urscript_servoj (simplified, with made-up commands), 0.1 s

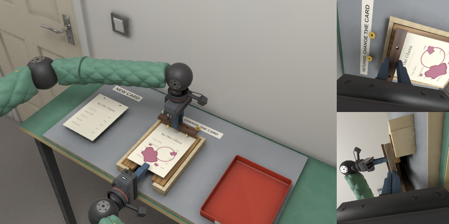R joints 62 47 -82 133 -18 -64 -5, 714 -48 62, 94 35 -5, -5 -2 -100, 0. L joints 87 22 -77 79 85 -100 166, 903 25 96, 0 0 -100, -94 -35 0, 21. Torso joints 575. Base. Camera 331 -679 1026, 43 57 -69, 80 -60 0
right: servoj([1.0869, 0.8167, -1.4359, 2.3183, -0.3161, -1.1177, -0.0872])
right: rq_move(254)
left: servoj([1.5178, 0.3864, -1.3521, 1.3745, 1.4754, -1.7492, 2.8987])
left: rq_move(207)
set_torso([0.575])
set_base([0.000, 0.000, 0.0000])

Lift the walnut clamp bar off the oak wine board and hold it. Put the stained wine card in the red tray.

right: servoj([1.1106, 0.8182, -1.4239, 2.3301, -0.2780, -1.1268, -0.1023])
right: rq_move(255)
left: servoj([1.5471, 0.3979, -1.3578, 1.3268, 1.4934, -1.7567, 2.8441])
left: rq_move(254)
set_torso([0.573])
set_base([0.000, 0.000, -0.0002])
